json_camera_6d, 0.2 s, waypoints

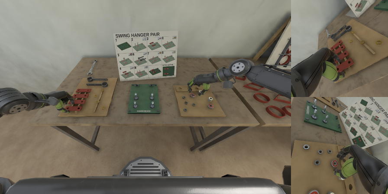R 295 -30 575, 1 64 77, -81 -44 38, 40, tips 15 19 125, 24 74 126, 6 74 125, -10 41 66, -21 39 59. L -400 51 513, -1 62 79, 0 79 -62, 21, tips 15 -21 124, 15 -72 126, 6 -43 75, -10 -40 66, -22 -39 60. Base. Head 0 50. Camera 462, 0 -64 -77
{"right": {"position": [0.295, -0.030, 0.575], "rotation": [-0.581, 0.629, -0.517, -0.814, -0.443, 0.376], "gripper": 0.040, "thumb": [0.015, 0.019, 0.125], "index": [0.024, 0.074, 0.126], "middle": [0.006, 0.074, 0.125], "ring": [-0.010, 0.041, 0.066], "little": [-0.021, 0.039, 0.059]}, "left": {"position": [-0.400, 0.051, 0.513], "rotation": [1.000, 0.002, 0.010, 0.005, 0.786, -0.618], "gripper": 0.021, "thumb": [0.015, -0.021, 0.124], "index": [0.015, -0.072, 0.126], "middle": [0.006, -0.043, 0.075], "ring": [-0.010, -0.040, 0.066], "little": [-0.022, -0.039, 0.060]}, "base": [0.000, 0.000, 0.000], "head": [-0.001, 0.871]}

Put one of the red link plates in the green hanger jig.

{"right": {"position": [0.294, -0.030, 0.575], "rotation": [-0.580, 0.629, -0.517, -0.814, -0.442, 0.376], "gripper": 0.040, "thumb": [0.015, 0.019, 0.125], "index": [0.024, 0.074, 0.126], "middle": [0.006, 0.075, 0.125], "ring": [-0.010, 0.041, 0.065], "little": [-0.021, 0.039, 0.059]}, "left": {"position": [-0.398, 0.064, 0.531], "rotation": [1.000, 0.002, 0.010, 0.005, 0.786, -0.618], "gripper": 0.021, "thumb": [0.015, -0.021, 0.124], "index": [0.015, -0.072, 0.126], "middle": [0.006, -0.043, 0.075], "ring": [-0.010, -0.040, 0.066], "little": [-0.021, -0.039, 0.060]}, "base": [0.000, 0.000, 0.000], "head": [-0.001, 0.871]}
